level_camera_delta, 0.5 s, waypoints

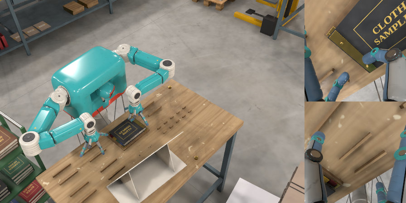R -386 1402 1058, 1 100 -1, -74 2 67, 126, tips 0 -73 123, 95 0 110, 0 72 124, -96 0 109. L -157 1410 1274, 0 100 1, -70 1 -72, 36, tips 0 25 111, 95 0 109, 0 -24 111, -96 0 109. Base. Camera 1494, -3 71 71, 100 4 0

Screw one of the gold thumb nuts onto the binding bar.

R499500501t500500500i501500499m500499500r501500501 L500499501500500500499t500500500i500500500m500501500r500500500 B500504460
